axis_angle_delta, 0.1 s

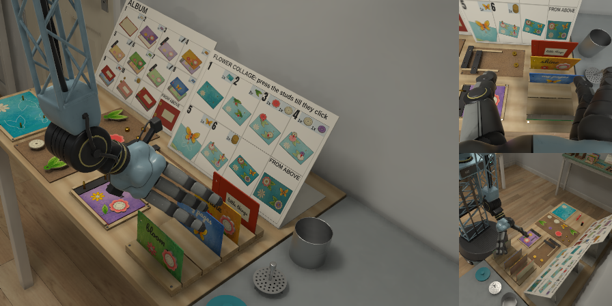R 729 -206 977, 72 -11 -68, -14 -99 1, 152, tips 0 -91 176, 30 124 157, 0 90 178, -30 125 157. Base. Camera 110 -757 1666, 67 45 -59, 61 -79 10

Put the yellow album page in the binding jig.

position: 0.2 -3.4 -0.3; rotation: -0.03 -1.00 0.00 4.7; thumb: 0.0 -0.2 0.0; index: 0.0 0.0 0.0; middle: 0.0 0.1 0.0; ring: 0.0 0.0 0.0
base: 0.0 0.0 0.0
